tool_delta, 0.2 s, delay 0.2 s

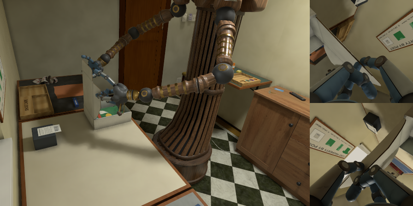R -424 541 1332, -27 18 -95, 96 0 -28, 0, tips 0 -2 175, -26 0 114, 0 16 182, -140 0 161. L -272 541 1073, -96 18 22, -22 0 -98, 0, tips 0 8 177, -26 0 113, 1 -11 181, -139 0 161. Base. Camera 1568, 4 47 88, 100 -9 0

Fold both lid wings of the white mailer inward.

R500514502514499502500t500503496i501500500m500492497r500500500 L500487502486500498500t500483489i500500500m499506497r499500499 B500500500
